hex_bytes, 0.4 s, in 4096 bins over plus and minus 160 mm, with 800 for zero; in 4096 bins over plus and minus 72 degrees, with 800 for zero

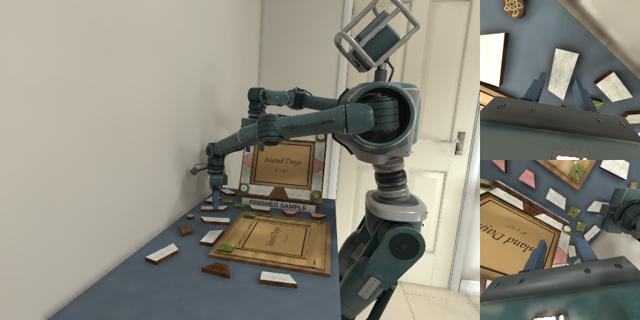R 67 192 1318, 0 100 0, -88 0 -47, 54. L -82 401 1243, 1 100 0, -13 0 99, 54. Base. Camera 430, 1 18 98, 100 -4 0

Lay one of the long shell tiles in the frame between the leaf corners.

8008008008008008008377FC80487E7F880C7FBBA8800800800
